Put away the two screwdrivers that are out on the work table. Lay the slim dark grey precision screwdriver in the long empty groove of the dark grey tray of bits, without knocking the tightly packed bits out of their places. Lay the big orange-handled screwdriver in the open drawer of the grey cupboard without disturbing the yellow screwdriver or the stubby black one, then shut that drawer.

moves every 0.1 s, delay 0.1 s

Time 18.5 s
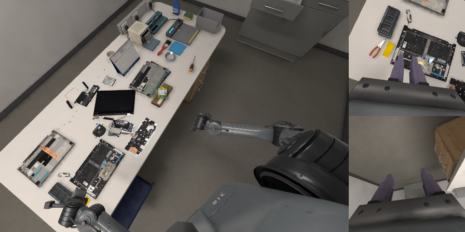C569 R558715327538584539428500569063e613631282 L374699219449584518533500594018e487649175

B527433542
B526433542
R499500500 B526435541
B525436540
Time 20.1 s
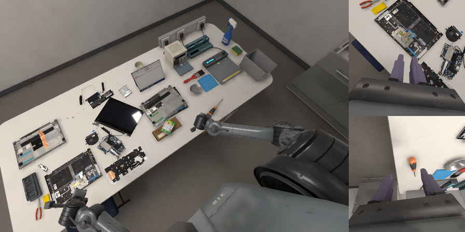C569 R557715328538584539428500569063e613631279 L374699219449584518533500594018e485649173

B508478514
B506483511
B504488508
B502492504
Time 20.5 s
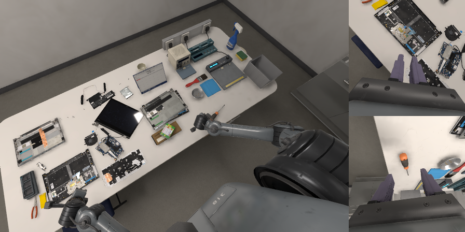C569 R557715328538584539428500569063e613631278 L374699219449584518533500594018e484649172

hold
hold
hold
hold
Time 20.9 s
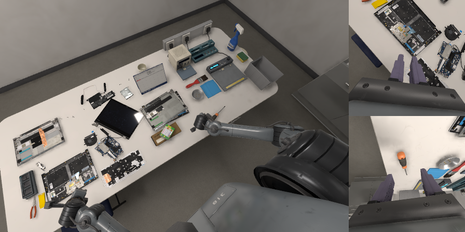C569 R557715327538584539428500569063e613631277 L374699219448584518533500594018e484649172

hold
R506507504500500500497
R512516507500501500496
R519526512
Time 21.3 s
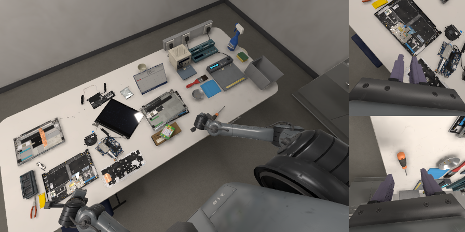C569 R559718329538584539428500569063e612632276 L374699219449584518533500594018e484649172

R526535517
R530539519500501500500
R530538519500502500497
R524535517
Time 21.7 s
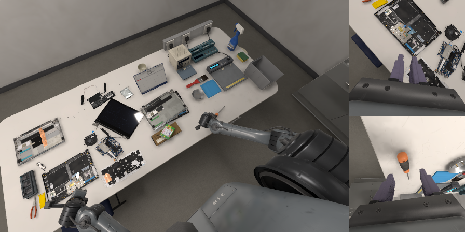C569 R571733336539584538430501571056e608636271 L374699219449584518533500594018e484649172

R519531514e487506504
R513525510e488504506
R509518508
R504512505
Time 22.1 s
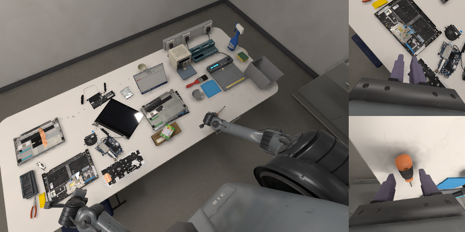C569 R579746342539584538430501571056e602638273 L374699219449584518533500594018e484649172

R502508502
hold
hold
hold
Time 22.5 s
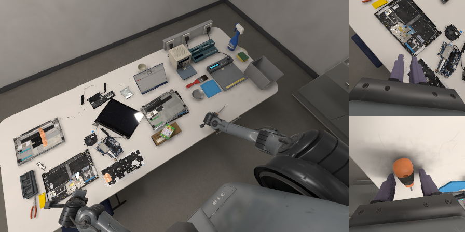C569 R579749343539584538430501571056e600639274 L374699219449584518533500594018e484649172

R501500500
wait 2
R500500500500500500460
R500500500500500500460
R500500500500500500460
hold
R500500500500500500460
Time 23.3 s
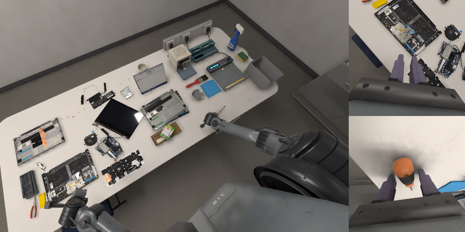C569 R580749343539584538430501571039e601639274 L374699219449584518533500594018e484649172

R500500500500500500461
hold
hold
R499495500
R499486499
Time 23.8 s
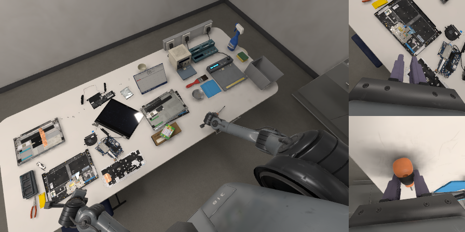C569 R580749343539584538430501571032e601639274 L374699219449584518533500594018e484649172

R499472498
R500458496
R502451492501499500500
R506452487501497500500e537478491
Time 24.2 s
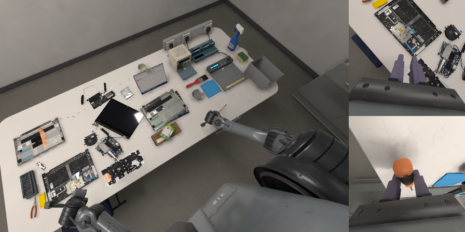C569 R579734341539584538430500571032e613633270 L374699219449584518533500594018e484649172

R509460485500492500500e536474493
R509470486500486500500e535470497
R509476486500482500500e534465502
R511479485500481500500
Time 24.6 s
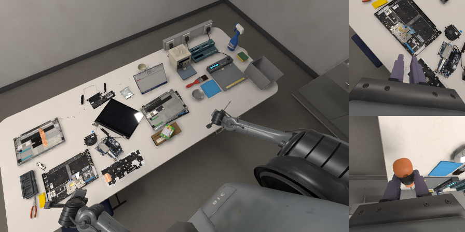C569 R583718335532584544419500559032e629619268 L374699219449584518533500594018e484649172

R513481483500481500500
R514482480500481500500
R514482479500481500500
R515483479500481500500e513450528
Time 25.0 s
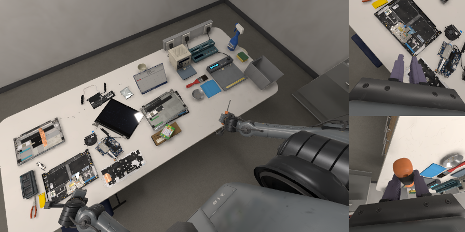C569 R588709326517584551405500533032e641599274 L374699219449584518533500594018e484649172

R514484480500482500500e504454534
R513485481501483500500e496459538
R510488484501486500500e492470533
R507491490500491500500e492482522
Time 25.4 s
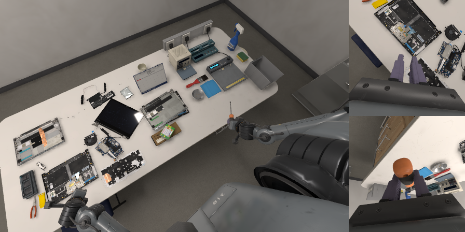C569 R594702317503584554400499506032e640581290 L374699219449584518533500594018e484649172

R504495495500496500500e495491512
Re497498505
R500500500
hold
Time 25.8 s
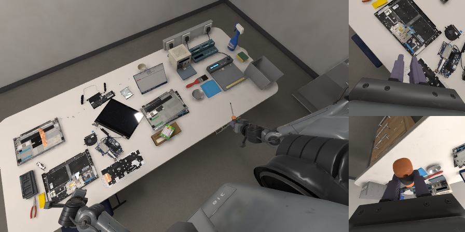C569 R595700315499584554400499500032e639578293 L374699219449584518533500594018e484649172

hold
B500499499
B499494498
B498486496
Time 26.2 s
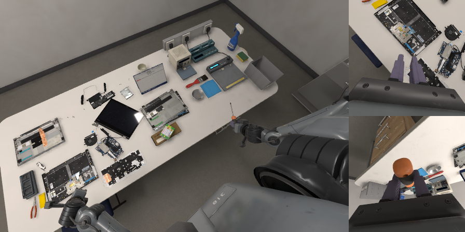C569 R595701315499584554400499500032e639578293 L374699219448584518533500594018e484649172

B497478493
B496470490
B495464488
B495458486
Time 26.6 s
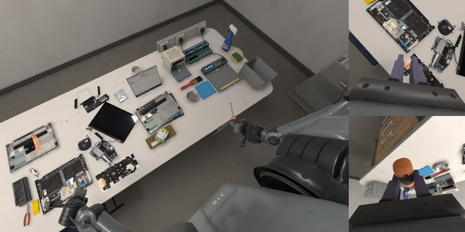C569 R595701315499584554400499500032e639579293 L374699219449584518533500594018e484649172

B494453485
B494447483
B493443481
B492439480
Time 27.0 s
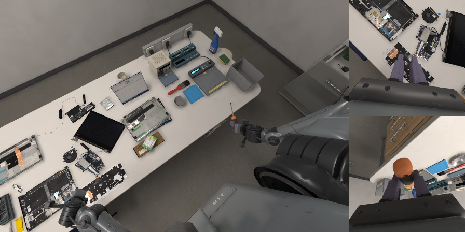C569 R595701315499584554400499500032e639579293 L374699219449584518533500594018e484649172

B491436479
B491433478
B491431477
B491430477
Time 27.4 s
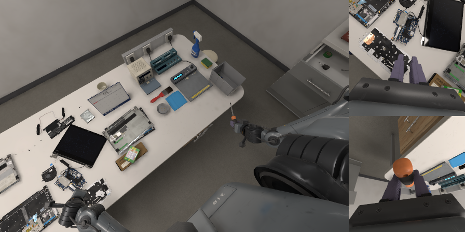C569 R595701315499584554400499500032e639579293 L374699219449584518533500594018e484649172

B491431477
B491432478
B491433478
B491435478
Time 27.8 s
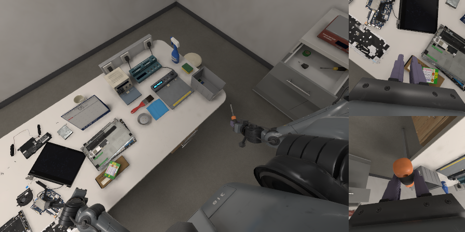C569 R595700315499584554400499500032e635579292 L374699219449584518533500594018e481649170

B492438480
B493442481
B493446482
B493452484
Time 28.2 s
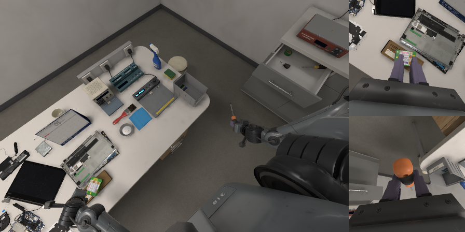C569 R595700315499584554400499500032e639579293 L374699219449584518533500594018e484649172

R500500499 B494457486
B496463488
B497470490
B497477492
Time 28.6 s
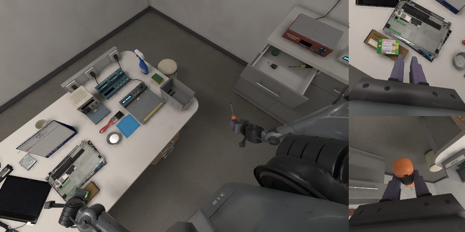C569 R596700315499584554400499500032e639578293 L374699219449584518533500594018e484649172

B498484495
B499491497
B500496499
B501495498
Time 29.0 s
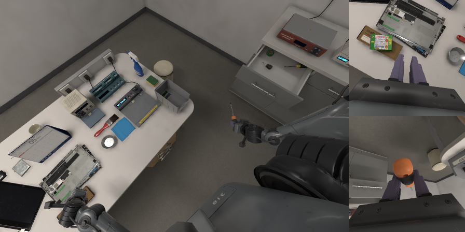C569 R595700315499584554400499500032e639578293 L374699219448584518533500594018e484649172

B503488496
B505479493
B506472491
B507465489
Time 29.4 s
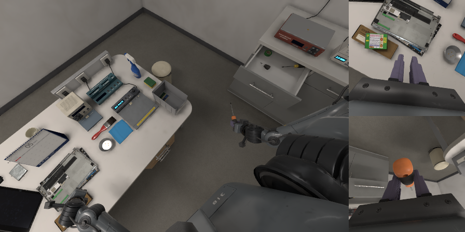C569 R595700315499584554400499500032e639578293 L374699219449584518533500594018e484649172

B508459487
B509454485
B510450484
B511445482
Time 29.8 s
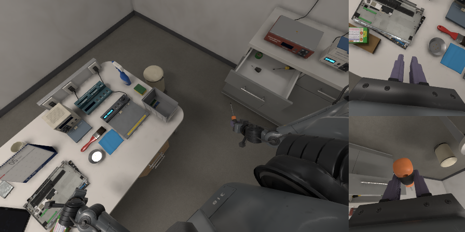C569 R595701315499584554400499500032e639578293 L374699219449584518533500594018e484649172

B512440481
B513437480
B513435479
B513433478
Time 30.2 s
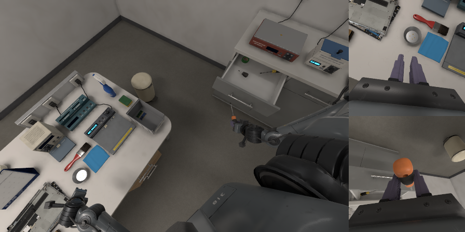C569 R595700315499584554400499500032e639578293 L374699219449584518533500594018e484649172

B513431478
B514431477
B514432477
B513433478
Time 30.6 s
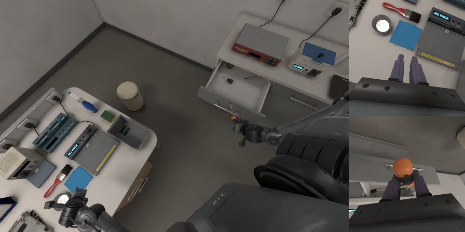C569 R595700315499584554400499500032e639578293 L374699219449584518533500594018e484649172

B512435479
B512438480
B512441481
B511445482
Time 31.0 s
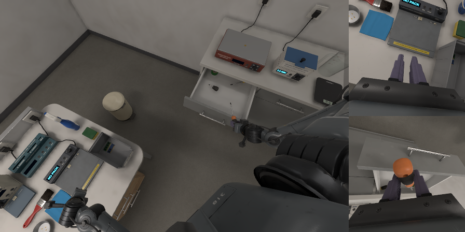C569 R595700315499584554400499500032e636578292 L374699219449584518533500594018e482649169

B510450484
B509455486
B508461487
B507467489
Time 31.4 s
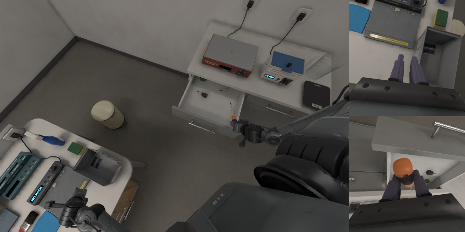C569 R596700315499584554400499500032e639578293 L374699219449584518533500594018e484649172

B506473491
B504480494
B503488496
B501495498
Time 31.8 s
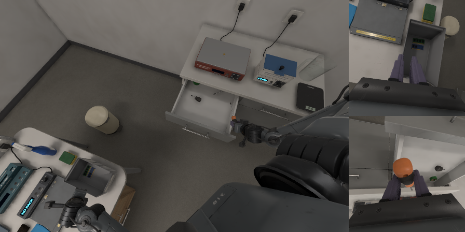C569 R596700315499584554400499500032e638578293 L374699219449584518533500594018e484649172

hold
hold
hold
hold
